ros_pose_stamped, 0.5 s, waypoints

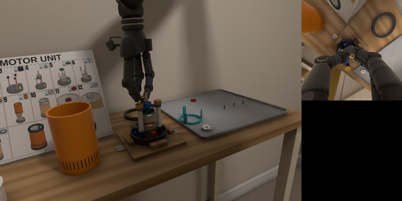R 586 -59 140, 0 0 -100, 36 -93 0, 0, tips 0 -15 175, 15 -5 171, -15 18 178. Base. Camera 163 308 307, 68 -66 -32, -71 -70 -7
pose: {position: {x: 0.5861, y: -0.0592, z: 0.1398}, orientation: {x: 0.983, y: 0.185, z: -0.002, w: 0.001}}
gripper: {position: 0.0000}
thumb: {thumb_x: 0.0000, thumb_y: -0.0150, thumb_z: 0.1749}
index: {index_x: 0.0152, index_y: -0.0054, index_z: 0.1714}
middle: {middle_x: -0.0152, middle_y: 0.0176, middle_z: 0.1782}
base: {forward: 0.0000, left: 0.0000, turn_left: 0.000}

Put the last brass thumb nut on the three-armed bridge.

pose: {position: {x: 0.5842, y: -0.0670, z: 0.1387}, orientation: {x: 0.958, y: -0.286, z: 0.001, w: 0.003}}
thumb: {thumb_x: 0.0000, thumb_y: 0.0105, thumb_z: 0.1619}
index: {index_x: 0.0152, index_y: -0.0138, index_z: 0.1678}
middle: {middle_x: -0.0152, middle_y: -0.0081, middle_z: 0.1677}
base: {forward: 0.0001, left: -0.0001, turn_left: 0.000}
